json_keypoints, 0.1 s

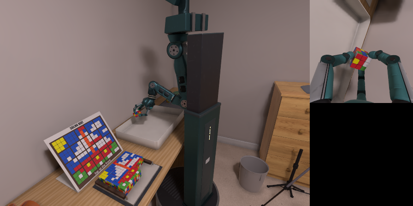R 332 175 939, 57 51 -65, 72 7 69, 44, tips 0 -30 152, 26 15 152, -28 16 152. Base. Camera -584 768 1443, 71 -60 -38, -66 -75 -7
{"arm": {"points": [264.4, 113.7, 1016.5, 309.2, 172.5, 916.7, 355.6, 177.2, 961.1], "thumb": [0.0, -29.8, 151.7], "index": [25.9, 15.0, 151.9], "middle": [-27.6, 15.9, 151.8]}, "base": [0.0, 0.0, 0.000]}

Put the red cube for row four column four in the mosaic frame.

{"arm": {"points": [262.0, 129.7, 1016.9, 306.4, 192.4, 921.4, 334.7, 209.4, 958.8], "thumb": [0.0, -19.9, 148.4], "index": [9.9, 7.4, 145.9], "middle": [-11.4, 6.4, 145.4]}}
